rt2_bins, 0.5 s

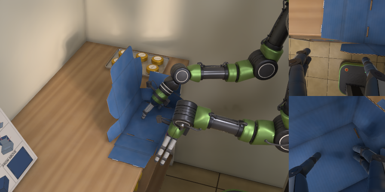R 586 -25 26, 37 -19 -91, -38 -93 5, 80, tips 0 -49 146, 12 48 147, -12 48 147. L 454 225 59, 29 13 -95, -2 -99 -15, 126, tips 0 74 145, 12 -73 146, -12 -73 147. Base. Camera 234 1300 1094, 23 -78 -59, -95 -30 4

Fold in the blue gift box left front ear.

0 127 128 117 128 128 128 93 128 128 128 128 128 128 128 128 128 142 114 132 128 127 129 0 128 128 128 128 128 128 128 128 128 128 128 128
